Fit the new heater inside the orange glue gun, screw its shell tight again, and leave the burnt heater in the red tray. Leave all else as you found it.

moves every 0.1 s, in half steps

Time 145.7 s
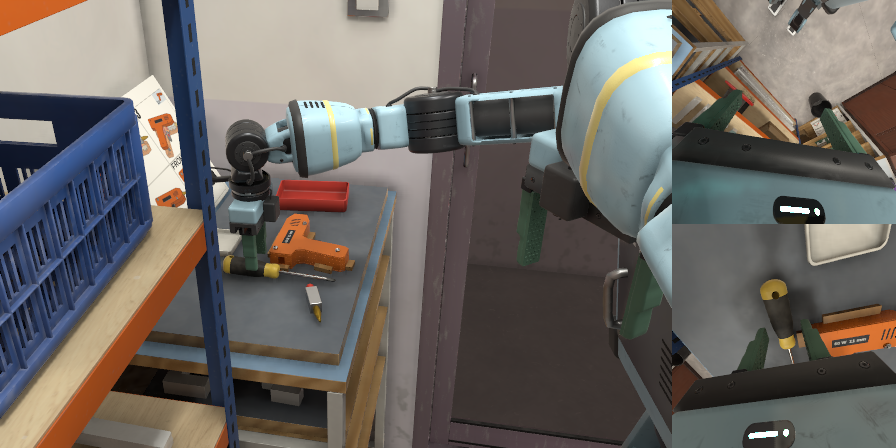C530 R465664508500600499518501598046e542601514 L553585371500600500548500412110e553548297

R500534500
R500528500
R500516500
hold
hold
R500500500500500500460
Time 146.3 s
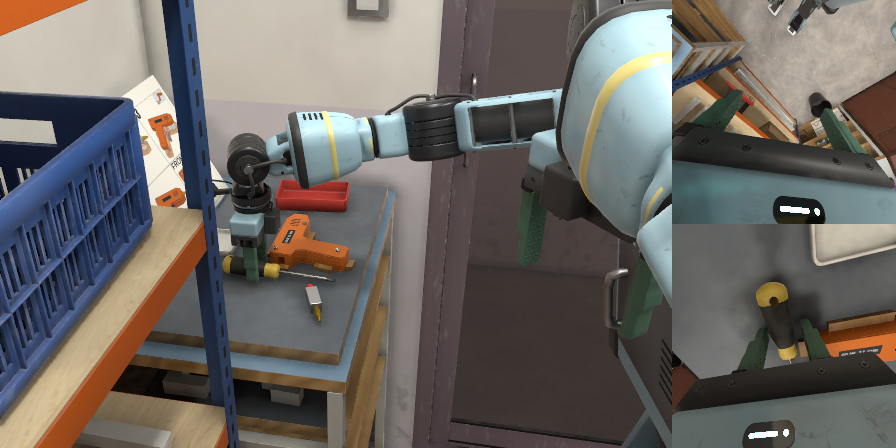C530 R465669508500600499518501598046e541603512 L553585371500600500548500412110e553548297

R500500500500500500460
R500500500500500500460
R500500500500500500467
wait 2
R500474500 L497498505498484500460
R500448500 L494496510496466501460
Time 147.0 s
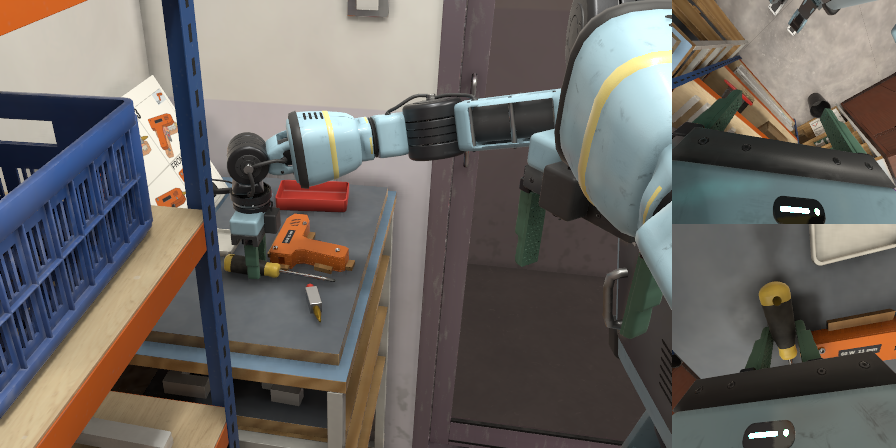C530 R465667508500600499518501598032e542603513 L553585371500600499552499415107e552548297

R500422500 L493494512494456501460
R504410493498498500500 L493496514492448502463
R516408471490490500500 L491494515492446502500
R532420445478480501500 L491494515492446502500
R546440419466470504500 L491494515493444504500
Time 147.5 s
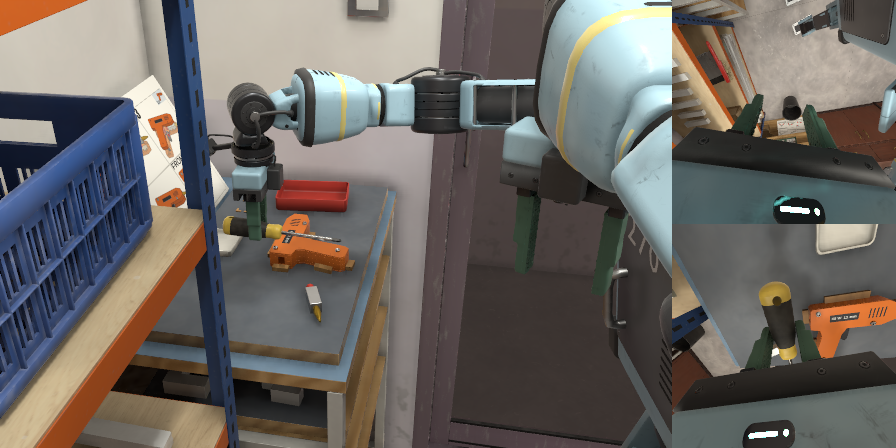C530 R467647504499600494512506599032e545595521 L551583375501600494583496444056e551541304

R559458397458464506500 L491494515491444506500e506464525
R564468385455460509500 L491494515491446506500
R567468380451460512500 L491492515491444506500
R565468381450462516500 L489492515492444508500
R566468383451464520500 L489494515492446508500
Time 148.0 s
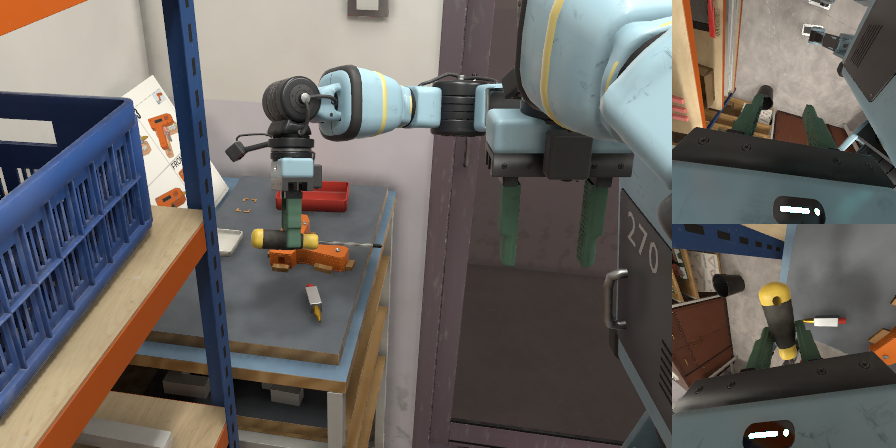C530 R484635475499590456476542587032e555602530 L548582379502599486600498494056e552533311

R566468385452466524500 L491494515492446510500
R564466385451468527500 L491494515492446510500e513466528
R566464385451470528500 L491494515492446510500
R566464385452472532500e524544496 L491492515491446513500
R564464385453476534500 L491494515491446513500
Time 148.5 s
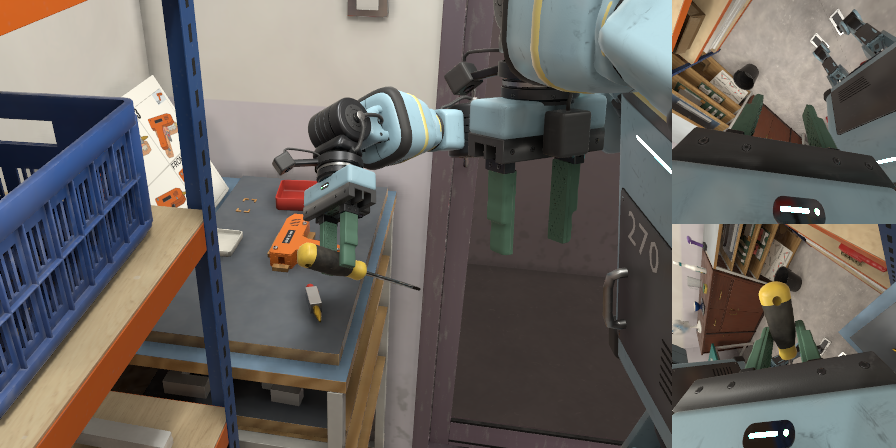C530 R502626444498563422440562551032e562613532 L546580383502598479589508545056e555524320

R565462387451480537500 L491494515491446513500
R563464390452482539500 L491494515491446515500
R565464389452486539500 L489492515492446516500
R566460391452490541500 L491494515492448516500e519472534
R565460395454494540500 L491494515492448516500e519474534
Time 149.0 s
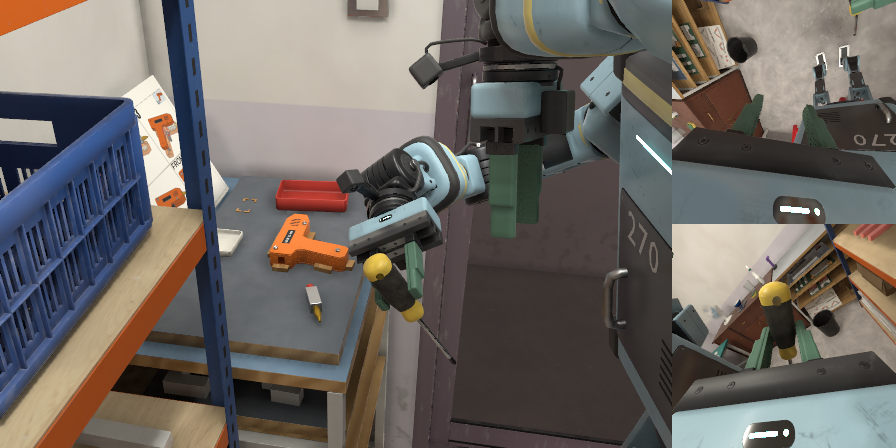C530 R521615410498518402412546510032e567631522 L543578387503596471549524584056e558517329

R565462395455496542500 L491496513492448516500e518476541
R563464398454500540500 L492502510492450516500
R559462405458504537500 L493512504492456516500
R554468417465506533500 L495526497493464512500
R539478441473506525500 L498532492496480507500
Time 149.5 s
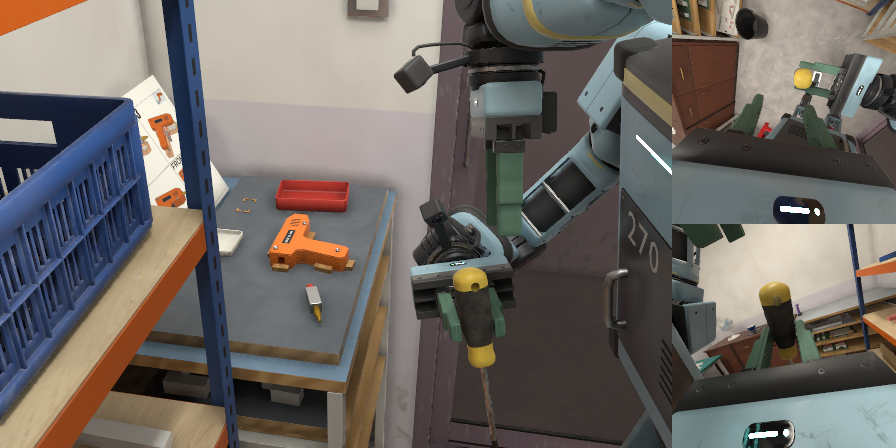C530 R538605384498478403401511499032e575651497 L541580389504593465505535594056e562513337

R524488463481504515500 L500528492
R512494483 L501516494
R505498495499500502500 L500506498
hold
hold
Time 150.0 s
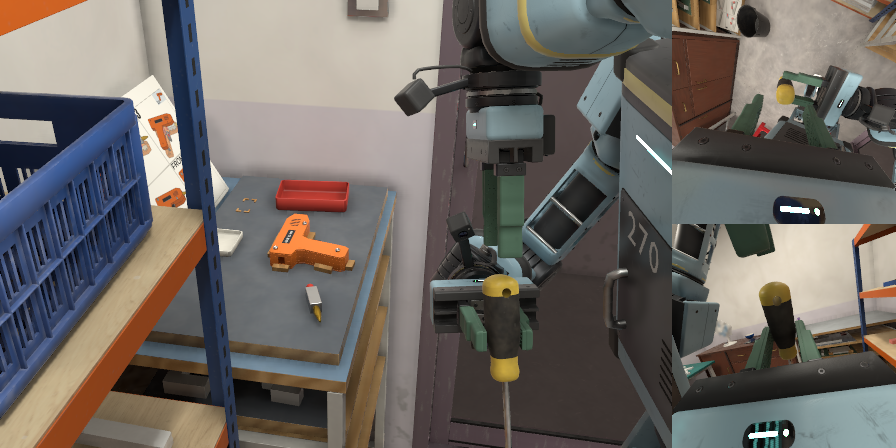C530 R542603379498469405400504500032e579655490 L541584388503593464502536593056e561514337

R500500500
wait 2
L502520493495498497500
L505540486492498494500
L504548483492498494500
L503548481
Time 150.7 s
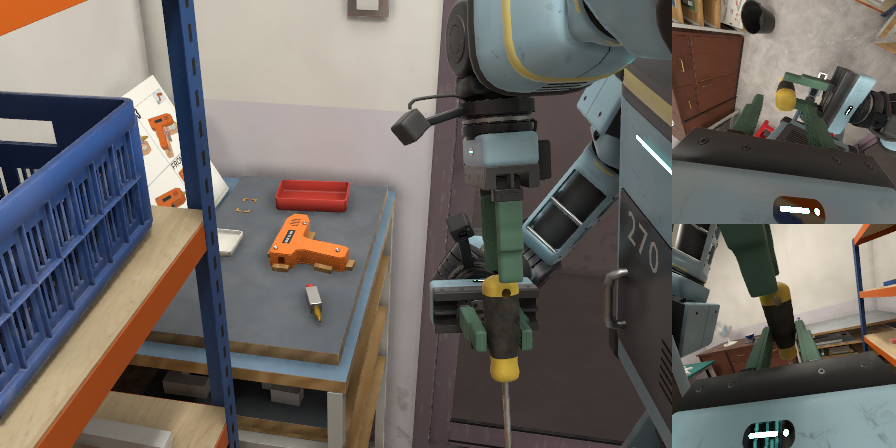C530 R542603379498470405400504500032e579655490 L541591386507592460502540592056e558516338

L505548478
L505546478
L503542481e492508494
L502534485
L502518493
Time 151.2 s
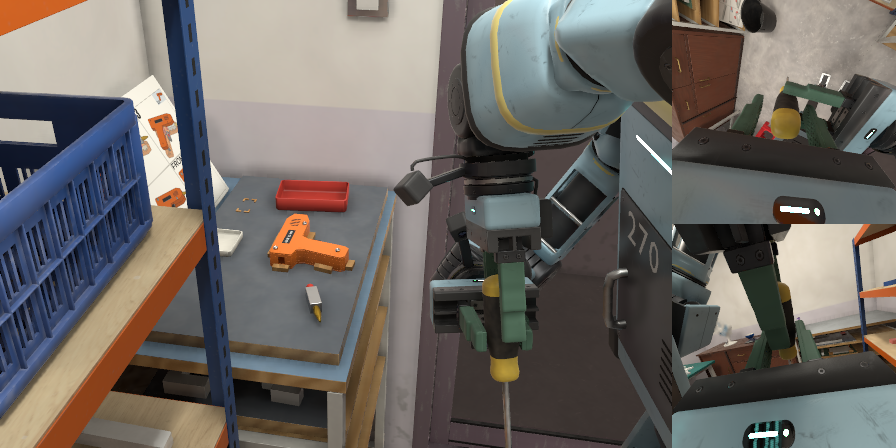C530 R542603379499470405400504500032e579655490 L543603380507591460502540592056e555519336

L500506498
hold
L500500500500500500460
L500500500500500500460
L500500500500500500460
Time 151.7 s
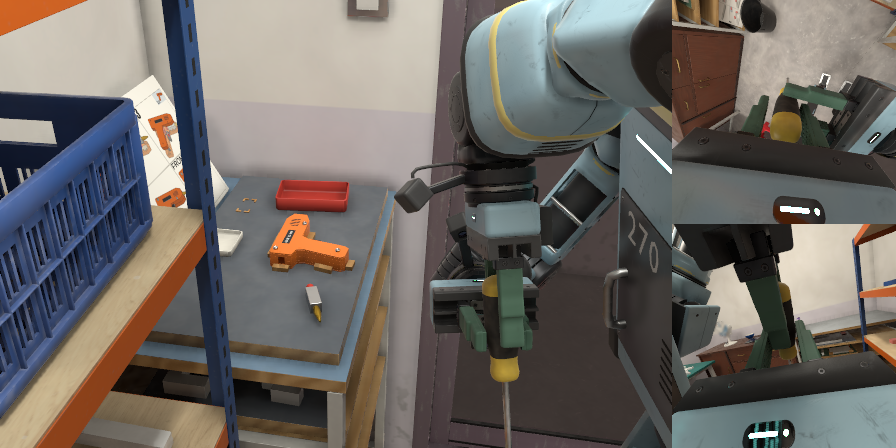C530 R542603379499470405400504500032e579655490 L543604380507591460502540592042e555519336

L500498500500500500465
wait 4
R500500500
hold
L500500500
hold
R500500502500500500520
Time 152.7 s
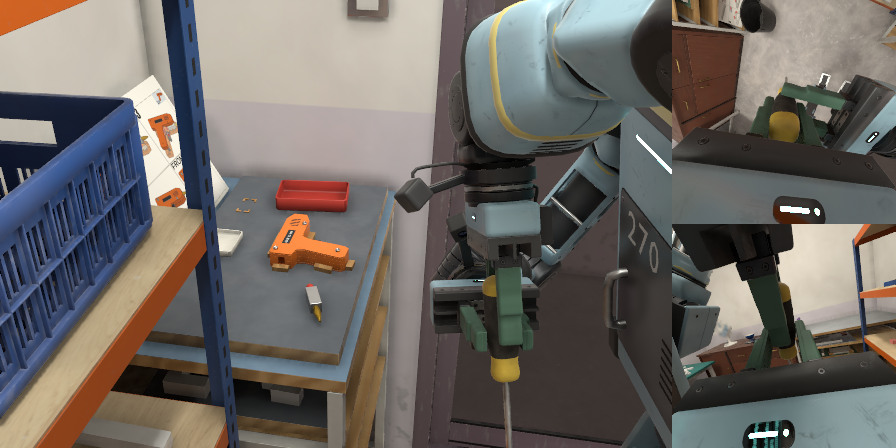C530 R542603378499469405400504500032e578655490 L543604380507591460502540592029e555519336

hold
R500500500
hold
R500504508
R501510531
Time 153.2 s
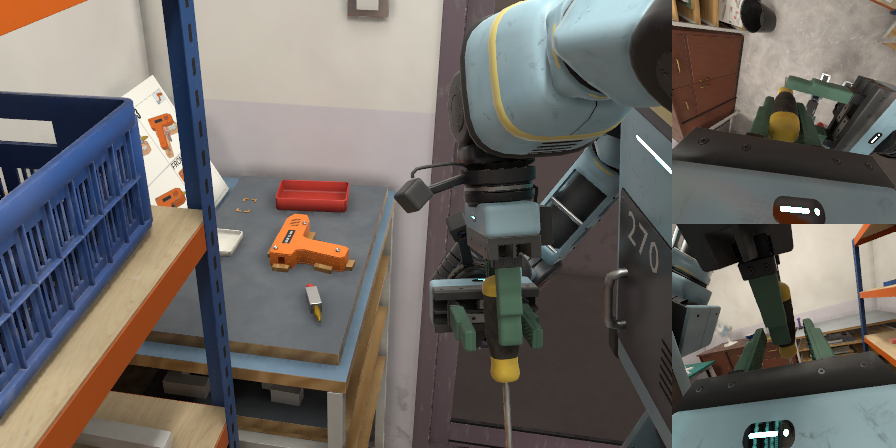C530 R542604380499469405400504500052e579655490 L542604380507591460502540592029e555519336

R503518553
R505520569498500500500
R510518576493504504500
R525508576482508509500
R533498568474510513500
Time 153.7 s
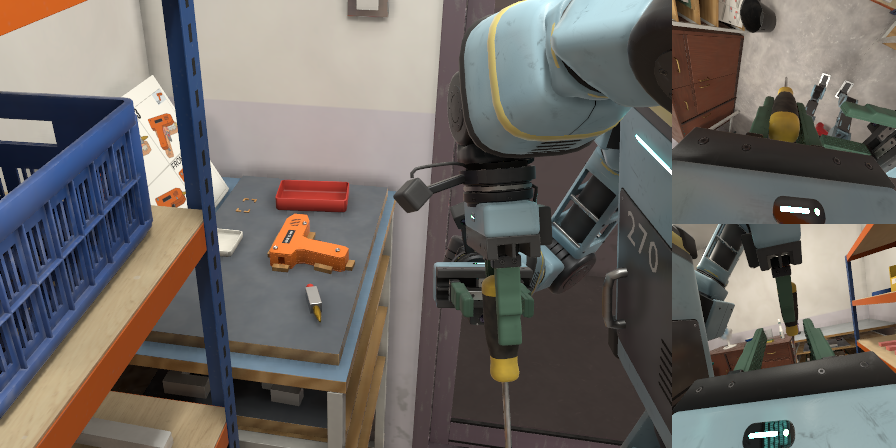C530 R546608399496461408400500504052e596657500 L542604380507591460502540592029e555519336

R529494551476510510500
R520494532483508506500
R510498514
R503500503496502501500
hold
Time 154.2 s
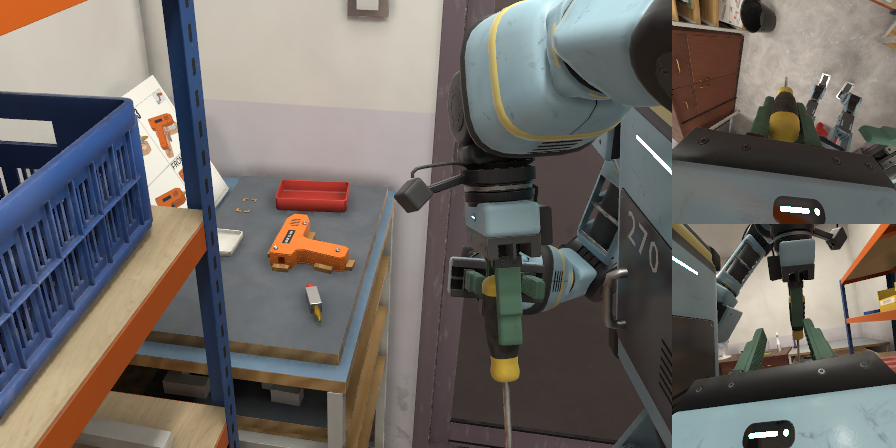C530 R549607405494452413400497509052e611660497 L543604380507591460502540592029e555519336

R500500500500500500500
hold
B501497497
B502492492
R499500502 B504486487
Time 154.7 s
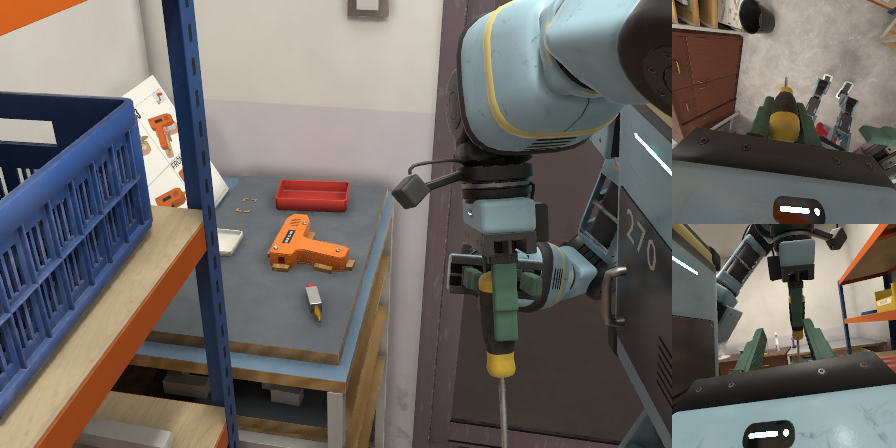C530 R549607408492452413401496511052e612660499 L542604383507591460503540592029e554519338

B505482482
B506478478
B507475475
B508471472
B509468470
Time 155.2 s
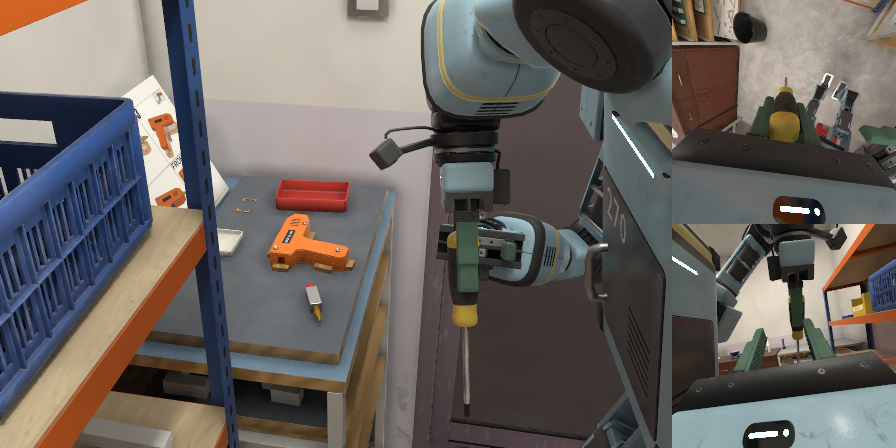C530 R545607428484452414402497520052e616660511 L536604404503591460512540591029e545519356

B509466467
B509465465
B510464464
B510463464
B510463465
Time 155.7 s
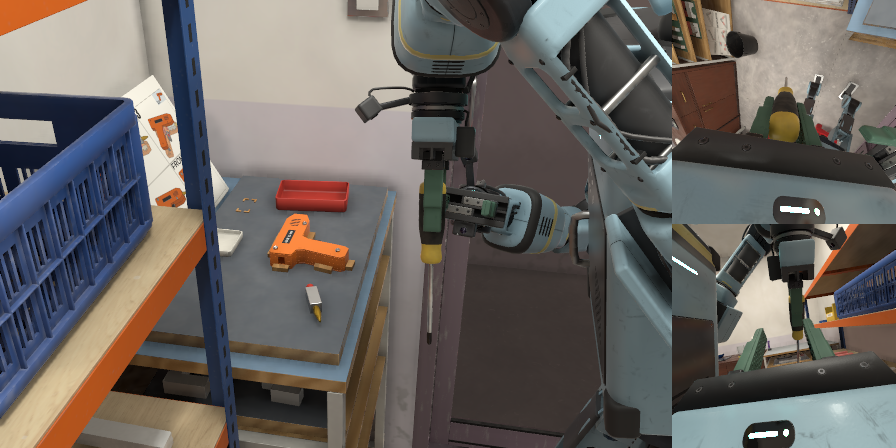C530 R544607458473452417406497533052e625660530 L531604435497591459524540588029e533519386

R500500500 B509464465
B509466466
B509468468
B508470471
B507473474
